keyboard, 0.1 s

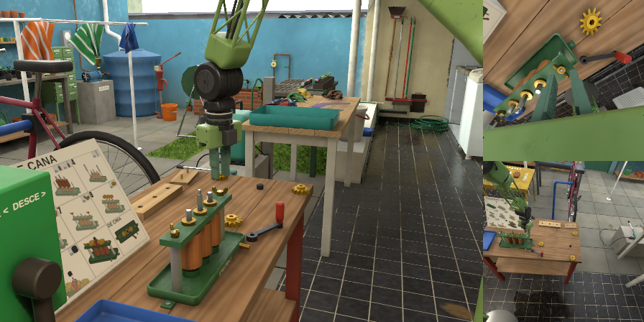R -52 345 997, 0 100 0, 69 -1 73, 24. Base. Camera 524, 0 29 96, 100 0 0

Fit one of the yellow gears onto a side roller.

> d2 f1 w10 q3 z22
